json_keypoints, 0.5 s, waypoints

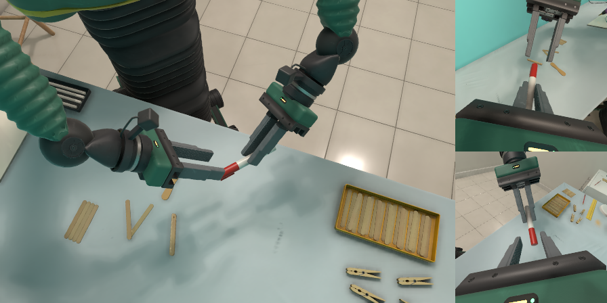R 602 -50 152, 26 72 -64, 93 0 37, 44. L 614 35 128, 25 -76 -61, -93 -1 -37, 16. Camera 813 -120 747, -34 17 -92, 46 89 -1
{"right": {"points": [571.0, -136.7, 229.2, 571.8, -50.1, 140.1, 631.3, -50.0, 163.8]}, "left": {"points": [583.9, 126.1, 200.7, 596.8, 35.2, 121.4, 630.7, 35.6, 134.8]}}

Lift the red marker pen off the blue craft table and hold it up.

{"right": {"points": [570.9, -136.3, 227.7, 572.0, -49.7, 138.7, 631.5, -49.8, 162.4]}, "left": {"points": [582.8, 127.0, 201.1, 602.4, 35.9, 124.8, 621.0, 35.9, 132.2]}}
